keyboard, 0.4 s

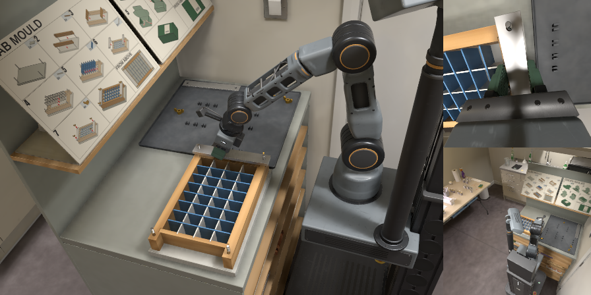R -96 872 961, -39 91 13, 32 0 95, 38. Base. Camera 968, -7 67 74, 99 10 0

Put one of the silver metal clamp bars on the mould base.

> a1 f4 z11
